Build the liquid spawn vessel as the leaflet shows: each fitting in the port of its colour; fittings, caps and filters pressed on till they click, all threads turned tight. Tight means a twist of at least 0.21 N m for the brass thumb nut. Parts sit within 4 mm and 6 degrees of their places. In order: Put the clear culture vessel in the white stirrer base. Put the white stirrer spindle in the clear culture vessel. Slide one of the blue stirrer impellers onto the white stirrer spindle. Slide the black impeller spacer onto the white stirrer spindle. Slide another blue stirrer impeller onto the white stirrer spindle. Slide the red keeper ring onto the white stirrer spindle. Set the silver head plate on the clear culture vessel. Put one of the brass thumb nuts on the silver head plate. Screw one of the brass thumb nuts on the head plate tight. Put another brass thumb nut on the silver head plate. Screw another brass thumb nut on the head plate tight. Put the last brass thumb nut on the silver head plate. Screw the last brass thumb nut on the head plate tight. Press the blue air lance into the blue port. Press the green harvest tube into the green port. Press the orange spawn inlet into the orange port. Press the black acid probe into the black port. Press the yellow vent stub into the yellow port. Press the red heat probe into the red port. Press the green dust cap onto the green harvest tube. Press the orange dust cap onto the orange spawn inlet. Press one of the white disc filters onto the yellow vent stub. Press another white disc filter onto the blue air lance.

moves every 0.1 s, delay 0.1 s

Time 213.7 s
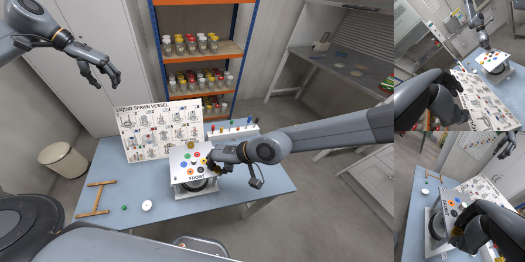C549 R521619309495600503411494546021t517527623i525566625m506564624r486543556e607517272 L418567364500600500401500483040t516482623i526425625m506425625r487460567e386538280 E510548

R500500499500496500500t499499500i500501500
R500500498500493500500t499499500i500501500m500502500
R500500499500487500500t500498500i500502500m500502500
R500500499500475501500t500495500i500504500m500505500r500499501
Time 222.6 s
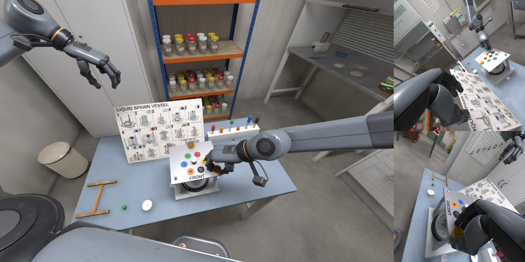C549 R521619309495600501405495530030t516524623i526570625m506570625r487542557e613527271 L418566364500600500401500483040t516482623i526425625m506425625r487460567e386538281 E510548

R501500501500461501500t500497500r500498508e506537508
R501500501501454501500t501500501m500500499
R499500501501447501500m500499500r500500504
R499500500500444501500t500501500
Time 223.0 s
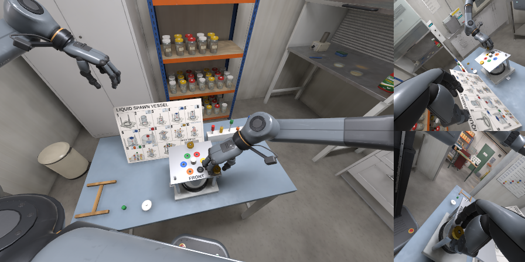C549 R521619309495600498408494462034t517521624i526572625m506572624r487540565e611541278 L418566364500600500401500483040t516482623i526425625m506425625r487460567e386538281 E510548

R499500500500443500500
R500500501500443500500r500500501e455502537
R500500501501443499500
R500500501501443499500
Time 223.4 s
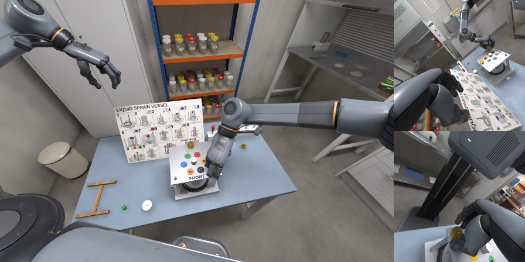C549 R521620309497600495468494405033t516522624i526572625m506572625r487540567e594544293 L418567364500600500401500483040t516482623i526425625m506425625r487460567e386538280 E510548

R500500501501442499500
R500501501501443499500
R501501501501443499500
R501500501502442499500e465483507
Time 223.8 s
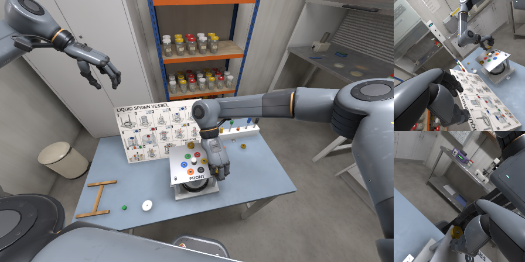C549 R521620310501600494551494414033t516522623i526572625m506572625r487540567e576542300 L418567364500600500401500483040t516482623i526425625m506425625r487460567e386538280 E510548

R500500500502442500500
R500500500501442500500
R500500501501443500500e484474497
R501500501501444500500
